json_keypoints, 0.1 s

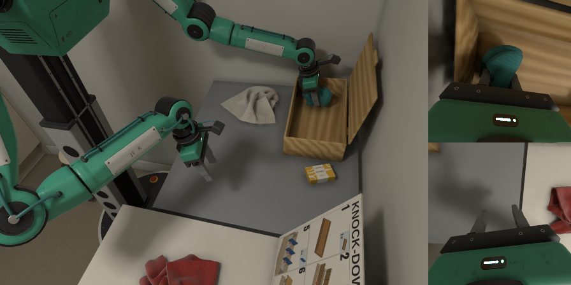R 465 -150 962, 30 0 -95, 18 -98 5, 56. L 731 323 851, 30 0 -95, 0 -100 0, 33. Camera 706 -623 1616, -29 63 -72, 95 28 -13
{"right": {"points": [429.4, -150.5, 1076.4, 458.3, -113.2, 959.8, 471.9, -187.4, 963.9]}, "left": {"points": [694.4, 323.6, 965.0, 730.7, 296.7, 850.7, 730.7, 349.6, 850.5]}}

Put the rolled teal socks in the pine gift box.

{"right": {"points": [428.9, -150.9, 1076.5, 457.5, -111.8, 959.7, 471.9, -189.8, 964.2]}, "left": {"points": [694.6, 324.1, 964.7, 730.7, 284.7, 850.4, 731.0, 362.4, 850.2]}}
